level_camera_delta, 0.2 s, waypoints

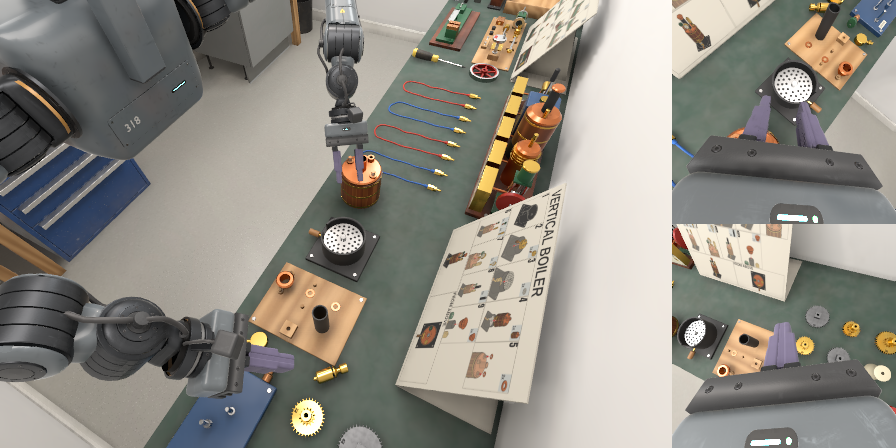R -89 521 120, 71 71 3, 6 -1 -100, 0. L 17 615 557, 7 73 -67, -100 1 -10, 38. Base. Camera 779, -2 82 57, 100 2 0

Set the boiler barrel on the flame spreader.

R500500500500500500500 L518490544503525500500 B500500500
